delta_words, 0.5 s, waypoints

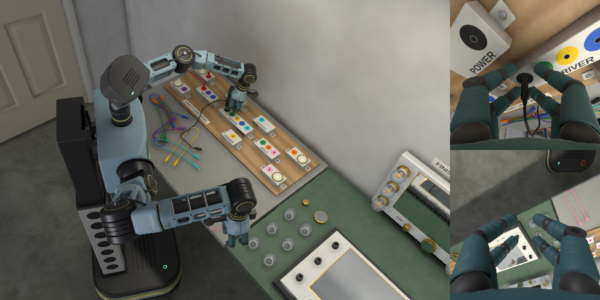R 104 1111 554, 0 100 0, -24 0 97, 20, tips 19 -18 131, 19 18 131, -19 18 131, -19 -18 131. L 132 1440 1386, -28 96 0, 2 0 -100, 22, tips 19 19 131, 19 -19 131, -19 -12 129, -19 11 129. Base. Camera 1500, 6 79 61, 100 -7 0

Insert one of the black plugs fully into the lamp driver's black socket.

R right 0t500500500i500500500m500500500r500500500 L right 1 down 6 tipright 5 close 1t500499500i500500500m500516493r500484493
